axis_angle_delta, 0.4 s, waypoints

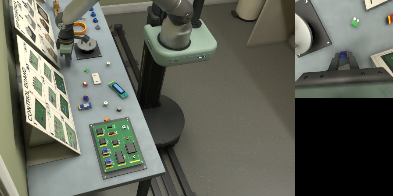R 6 -507 25, 0 0 -100, 96 -29 0, 26. Base. Camera 1128 -618 1087, -59 29 -76, 31 94 11

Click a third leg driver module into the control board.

position: 0.0 0.0 0.0; rotation: -0.62 -0.14 0.77 0.1; gripper: 0.0
base: 0.0 0.0 0.0
